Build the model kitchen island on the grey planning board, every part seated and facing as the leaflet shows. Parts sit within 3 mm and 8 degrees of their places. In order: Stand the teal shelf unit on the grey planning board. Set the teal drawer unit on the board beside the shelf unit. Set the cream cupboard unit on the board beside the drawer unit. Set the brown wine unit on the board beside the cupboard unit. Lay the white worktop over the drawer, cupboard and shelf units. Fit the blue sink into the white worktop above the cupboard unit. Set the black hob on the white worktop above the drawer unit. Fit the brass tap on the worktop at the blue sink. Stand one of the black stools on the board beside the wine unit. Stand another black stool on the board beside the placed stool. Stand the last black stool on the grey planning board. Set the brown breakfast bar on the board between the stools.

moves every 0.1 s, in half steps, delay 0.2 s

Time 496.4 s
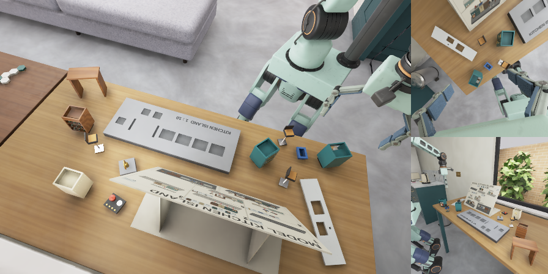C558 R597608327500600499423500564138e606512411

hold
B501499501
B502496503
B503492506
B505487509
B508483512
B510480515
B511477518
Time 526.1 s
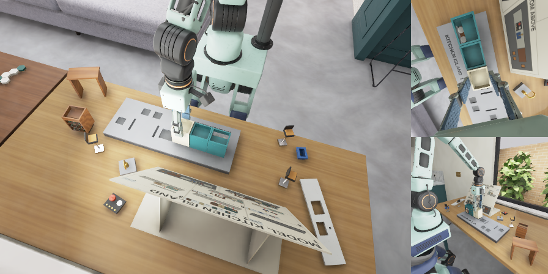C558 R490639348502600502470502405053e522514407

R500506500
hold
R500500500
hold
hold
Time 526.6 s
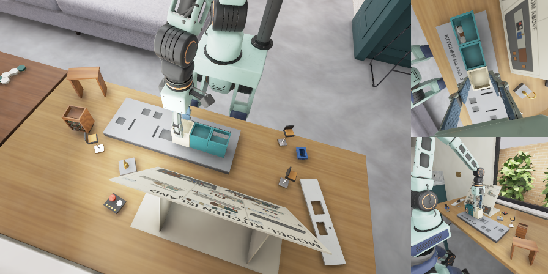C558 R490639348501600502470503405053e522514406

hold
hold
hold
R500500500500500500512
hold
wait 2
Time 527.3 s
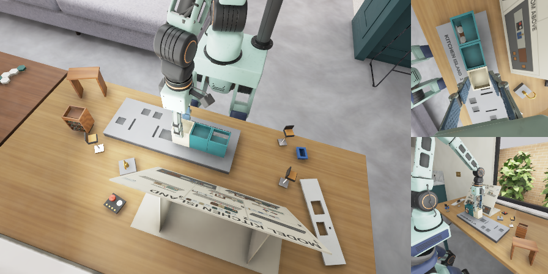C558 R490639348501600502470502405057e522514407

R498496500
R496480501
R486466502500504500500
R456464505500518500500
R430472508500534500500
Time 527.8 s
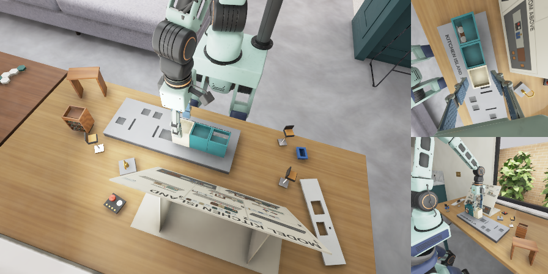C558 R490636348501600502470502405065e522514408

R425482511500548500500
R431490510500560500500
R439496509500566502500
R442500508500568502503
R444500508500568502500
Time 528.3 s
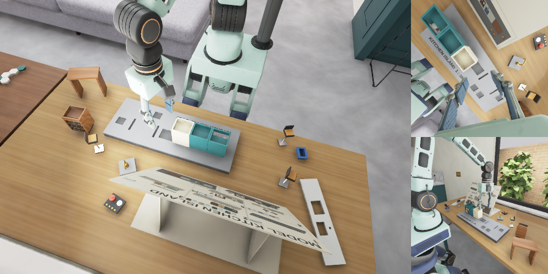C558 R474630351502600501439502421065e519514408

R444500508500566502500
R444500508500566502500
R444500508500566502500e493514469
R444500508500566502500e492516465
R446500507500566502500
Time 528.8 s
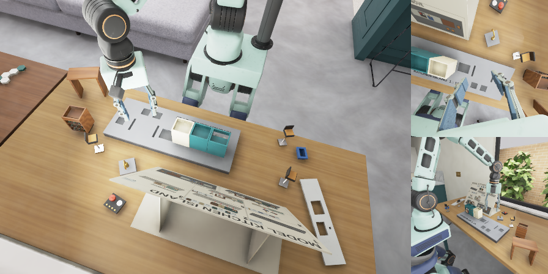C558 R457630353502600500402502480068e516516401

R445500509500566502500
R444500508500568502503
R444500508500568500500
R444500508500566500500
R445500509500566502500
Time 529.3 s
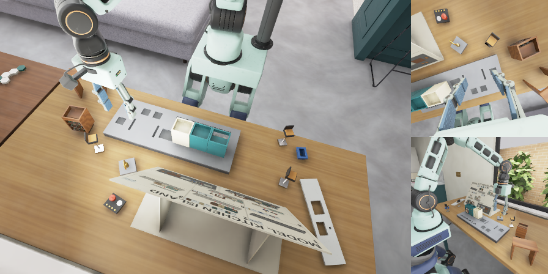C558 R442630355501600499409501542071e512521392

R444500508502566502500
R444500508502566502500e477532459
R442502508500566502500e475534462
R442502508500566502500
R443502510500566500500
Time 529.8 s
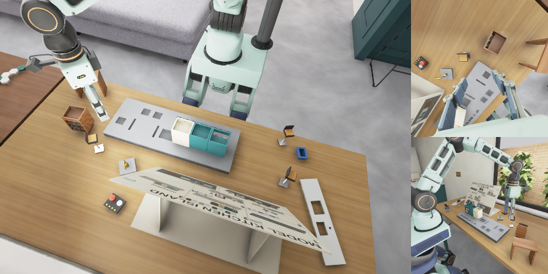C558 R428630357501600500446500584071e505528382

R435506509500566500500
R427512511500560502500
R431520510500542502500
R443524510500524502500
R466526506500510500500
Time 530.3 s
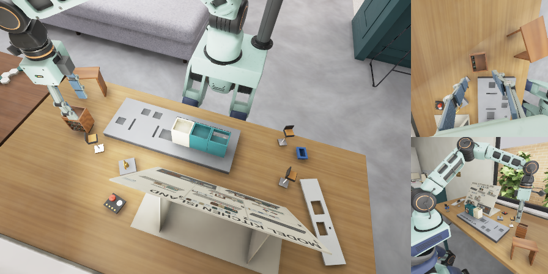C558 R409632360500600500509500600071e494539374

R488526500498504500500
R498514498498500502500
R500504502
hold
hold
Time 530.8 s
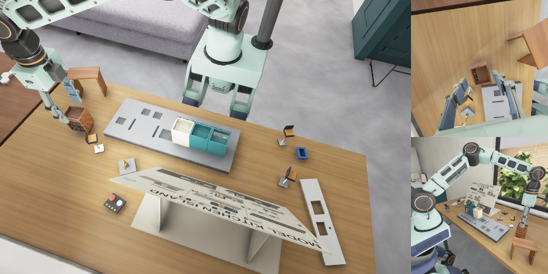C558 R402638360500600500516500599071e486546373

R499512504
R497524509e495512493
R497528507
R498522502
R500512500
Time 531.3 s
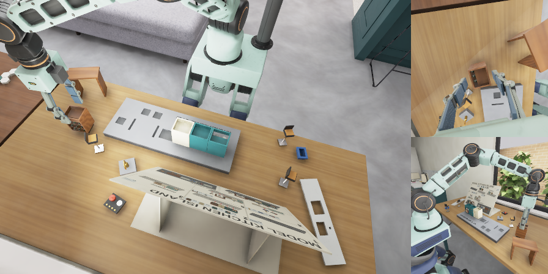C558 R402641362500600500516500599071e486547372

R500504500
hold
R500500500500500500477
hold
hold
hold
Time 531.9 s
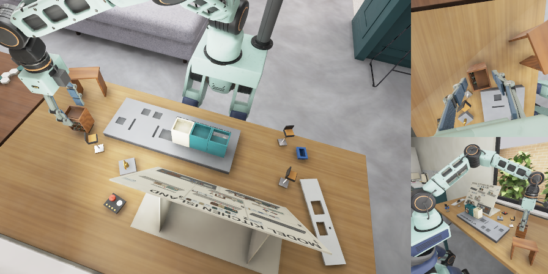C558 R402643362500600500516500599071e486548372

hold
hold
R500500500500500500495
hold
hold
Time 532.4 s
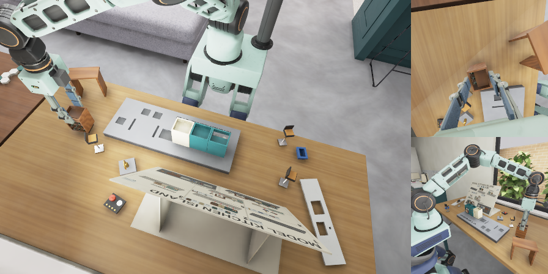C558 R402643362500600500516500599051e486548371

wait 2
R502484500
R506470499500498500500
R526460498500486500500
R550460494500470500500
R561468491500454500500
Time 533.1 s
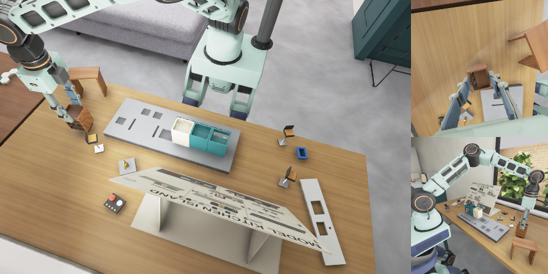C558 R402640362500600500516500599051e487546372

R558482492502442500500
R552490493502434498500e536468518
R548494494502432498500
R548494494500432498500
R546494494500434498500
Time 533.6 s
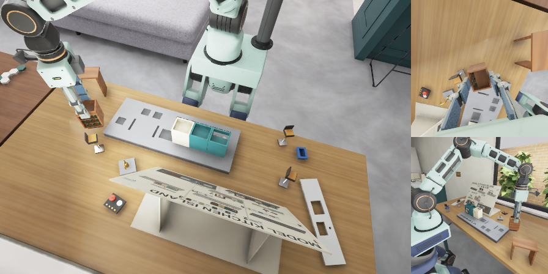C558 R416633360499600500471500596051e498535377

R544494496500434500500
R544494496500434500500
R544494495500434500500
R542494495500434500500e521478525
R546494496502432498500
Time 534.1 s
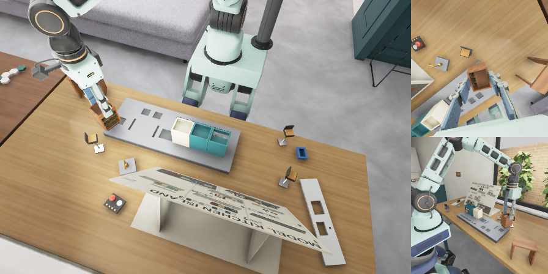C558 R429632359499600500419499559051e505526386

R546494496502434498500
R546494494500434500500
R548494494500434500500
R548494494500434498500
R548494494500432498500
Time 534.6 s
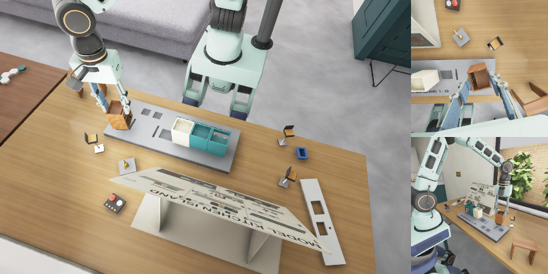C558 R441631357499600500400499500051e510520395

R546494494500432498500
R546496494500434498500
R546498494500434500500
R550498494498434500500
R556498494500436498500
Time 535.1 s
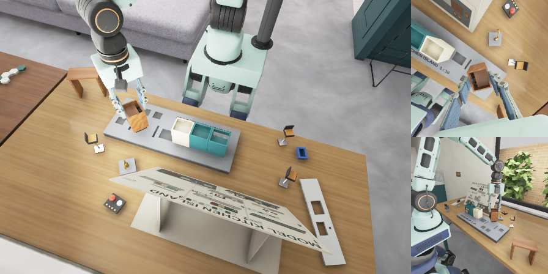C558 R454629356499600500420499440051e514516404

R560502494500440498500
R563512491500454500500
R561522491500470500500
R540526495500486498500
R516526499
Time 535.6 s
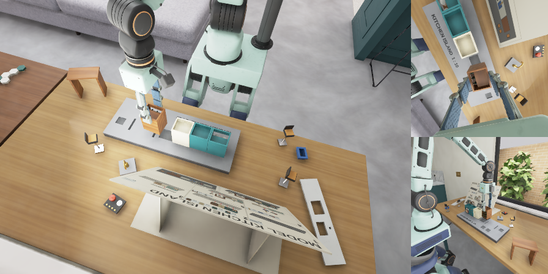C558 R469630354499600499464499407051e517513411

hold
R500504500
hold
hold
R500500500500500502500
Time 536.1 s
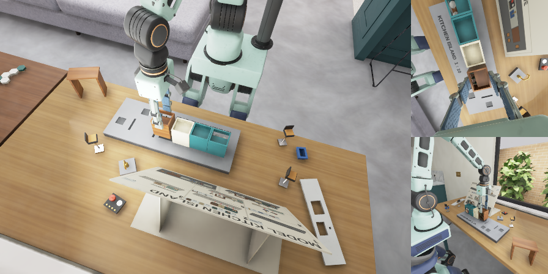C558 R475635353500600499470499405051e518513410

R504502499
R506504499
R506504497498498502500
R506506497
R504504499500500500500
R500506502
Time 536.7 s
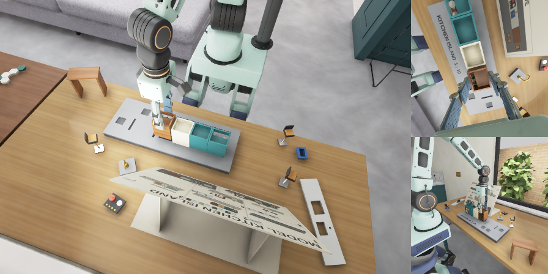C558 R476636353499600499470498405051e518513410

R498506500
R500506500
R500504500
R500506502
R500508500
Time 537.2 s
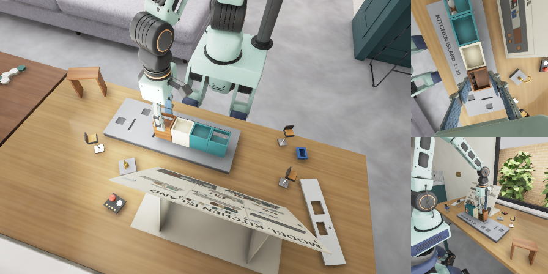C558 R476638353499600499470498405051e518513409

R500510500
R498508500
R500504500
hold
hold
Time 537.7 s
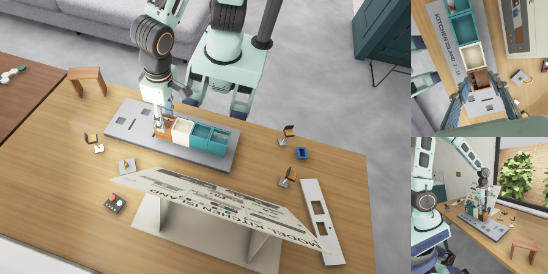C558 R476639353499600499470498405051e518514408

R500504500500500500513
R500500500
R502484500
R509466494
R535464480498502500500
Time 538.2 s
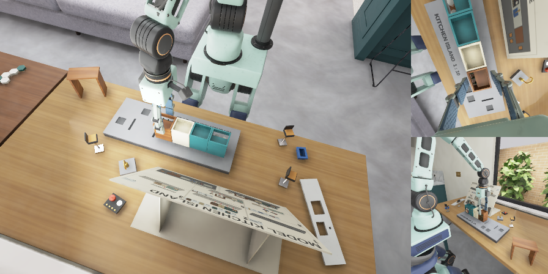C558 R476639353499600499470499405064e518514408

R565472463500506500504
R587484451502512502500
R596494443500520500500
R602500442500526500503
R602502442500532500506e533508468
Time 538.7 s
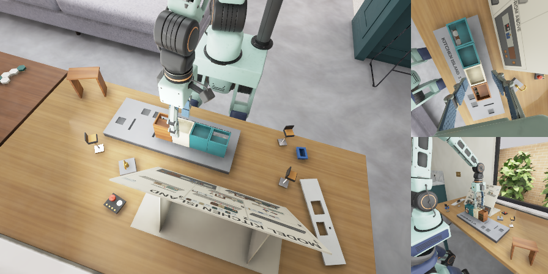C558 R492632344498600499464498407068e521512412

R602506442500534498500
R604506442500536498500
R602506442500536498500
R601506440500536498500
R601506440500536500500
